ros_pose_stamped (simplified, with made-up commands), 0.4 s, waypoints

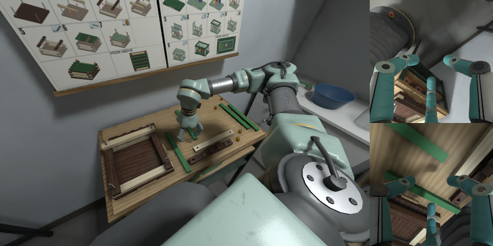R 418 -282 226, 8 -1 -100, -99 10 -8, 64, tips 0 -40 147, 34 20 146, -35 20 146. L 300 402 297, 0 0 -100, 29 96 0, 49, tips 0 33 147, 28 -17 146, -28 -16 147. Base. Head -34 46. Camera 91 -45 714, 57 -40 -72, -57 -82 0
right_pose: {position: {x: 0.4182, y: -0.2818, z: 0.2259}, orientation: {x: -0.669, y: 0.743, z: -0.030, w: 0.024}}
right_gripper: {position: 0.0638}
right_thumb: {thumb_x: 0.0000, thumb_y: -0.0399, thumb_z: 0.1466}
right_index: {index_x: 0.0345, index_y: 0.0197, index_z: 0.1464}
right_middle: {middle_x: -0.0347, middle_y: 0.0199, middle_z: 0.1462}
left_pose: {position: {x: 0.3004, y: 0.4019, z: 0.2970}, orientation: {x: 0.149, y: 0.989, z: -0.002, w: 0.000}}
left_gripper: {position: 0.0493}
left_thumb: {thumb_x: 0.0000, thumb_y: 0.0328, thumb_z: 0.1467}
left_index: {index_x: 0.0283, index_y: -0.0166, index_z: 0.1464}
left_middle: {middle_x: -0.0280, middle_y: -0.0163, middle_z: 0.1469}
base: {forward: 0.0000, left: 0.0000, turn_left: 0.000}
head: {pan: -0.601, tilt: 0.798}

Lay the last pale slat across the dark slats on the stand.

right_pose: {position: {x: 0.3469, y: -0.4047, z: 0.2017}, orientation: {x: -0.669, y: 0.743, z: -0.004, w: -0.001}}
right_gripper: {position: 0.0635}
right_thumb: {thumb_x: 0.0000, thumb_y: -0.0399, thumb_z: 0.1467}
right_index: {index_x: 0.0351, index_y: 0.0202, index_z: 0.1463}
right_middle: {middle_x: -0.0351, middle_y: 0.0202, middle_z: 0.1461}
left_pose: {position: {x: 0.3003, y: 0.4016, z: 0.2971}, orientation: {x: 0.149, y: 0.989, z: -0.002, w: 0.000}}
left_gripper: {position: 0.0492}
left_thumb: {thumb_x: 0.0000, thumb_y: 0.0334, thumb_z: 0.1469}
left_index: {index_x: 0.0282, index_y: -0.0168, index_z: 0.1470}
left_middle: {middle_x: -0.0282, middle_y: -0.0166, middle_z: 0.1470}
base: {forward: 0.0001, left: 0.0000, turn_left: 0.000}
head: {pan: -0.600, tilt: 0.797}
